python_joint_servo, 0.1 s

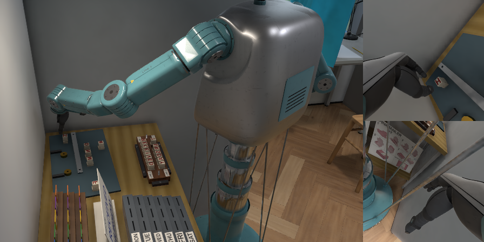R joints -32 29 -29 121 5 -49 -2, 161 -151 -5, -11 -10 -99, 76 63 -15, 96, tips 15 -12 123, 21 106 124, 4 106 125. L joints 36 43 -29 51 75 -44 -57, 547 464 76, 11 17 -98, -85 53 -1, 15, tips 16 -26 124, 16 -68 126, 6 -43 74. Torso joints 431. Base. Camera -578 987 869, 57 -63 -53, -71 -70 7
right.servo_j([-0.554, 0.500, -0.502, 2.105, 0.084, -0.850, -0.027])
right.gripper.move(0.096)
right.move_thumb(0.015, -0.012, 0.123)
right.move_index(0.021, 0.106, 0.124)
right.move_middle(0.004, 0.106, 0.125)
left.servo_j([0.625, 0.743, -0.498, 0.887, 1.309, -0.760, -1.000])
left.gripper.move(0.015)
left.move_thumb(0.016, -0.026, 0.124)
left.move_index(0.016, -0.068, 0.126)
left.move_middle(0.006, -0.043, 0.074)
torso.move(0.431)
base.move(0.000, 0.000, 0.000)

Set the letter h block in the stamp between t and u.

right.servo_j([-0.553, 0.499, -0.503, 2.104, 0.085, -0.849, -0.027])
left.servo_j([0.623, 0.738, -0.485, 0.882, 1.294, -0.766, -1.000])
left.move_thumb(0.016, -0.025, 0.124)
left.move_index(0.015, -0.068, 0.126)
